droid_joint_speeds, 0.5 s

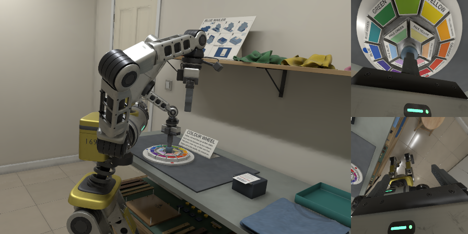R joints -8 144 54 96 -28 108 -132, 283 -191 450, 0 0 -100, 0 -100 0, 110. L joints 39 124 -68 117 -74 59 51, 206 525 80, 0 0 -100, 84 -54 0, 0. Torso joints 384. Base. Camera 272 -1117 598, -3 98 -20, 99 5 9

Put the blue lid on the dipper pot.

[0.00, -0.01, 0.00, 0.01, 0.00, 0.00, 0.00, 0.00, 0.14, 0.26, 0.26, 0.13, 0.22, 0.34, -0.04, 0.55, 0.002, 0.000, 0.000, 0.000]
